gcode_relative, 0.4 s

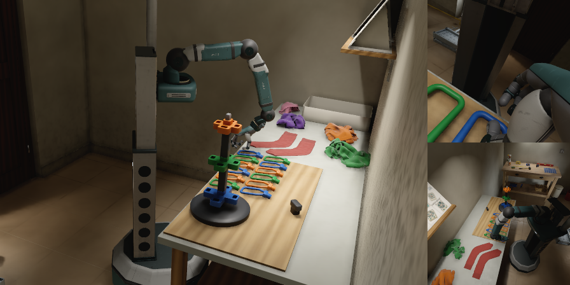R 395 -62 880, -15 -28 -95, -88 48 0, 14, tips 17 26 107, 17 67 108, 7 44 74. Base. Camera -153 -1931 1727, 20 90 -39, 98 -18 7

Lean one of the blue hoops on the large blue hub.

G91 G1 X0.1 Y-0.2 Z-18.5 A-0.3 B0.7 C-0.5 S4.8
M100 (thumb) 0.5 2.6 -0.1
M100 (index) 0.2 -6.6 0.1
